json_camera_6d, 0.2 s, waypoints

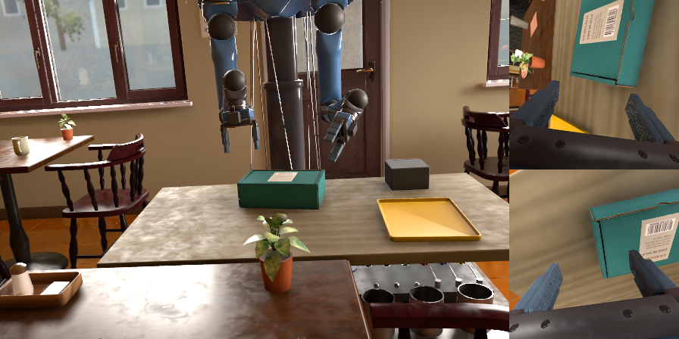R -42 -72 1519, 11 99 -1, 95 -11 -28, 94. L 247 -67 1489, -47 78 -42, 22 56 80, 94. Base. Camera 484, -7 -96 -26
{"right": {"position": [-0.042, -0.072, 1.519], "rotation": [0.283, -0.024, 0.959, 0.953, -0.106, -0.284], "gripper": 0.094}, "left": {"position": [0.247, -0.067, 1.489], "rotation": [-0.857, -0.280, 0.433, 0.218, 0.565, 0.796], "gripper": 0.094}, "base": [0.000, 0.000, 0.000]}

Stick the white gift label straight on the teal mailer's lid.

{"right": {"position": [-0.066, -0.079, 1.526], "rotation": [0.281, 0.029, 0.959, 0.955, -0.108, -0.276], "gripper": 0.094}, "left": {"position": [0.247, -0.066, 1.489], "rotation": [-0.857, -0.280, 0.433, 0.217, 0.566, 0.795], "gripper": 0.094}, "base": [0.000, 0.000, 0.000]}
